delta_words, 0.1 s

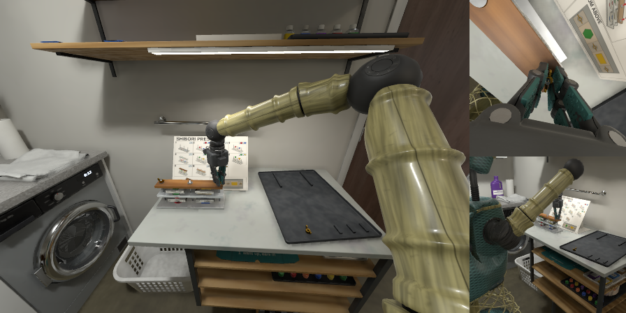R -74 404 607, 0 100 0, 83 0 56, 12. Base. Camera 539, 0 43 91, 100 0 0

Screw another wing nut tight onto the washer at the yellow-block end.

R left 1 cw 23 close 4 B500500500
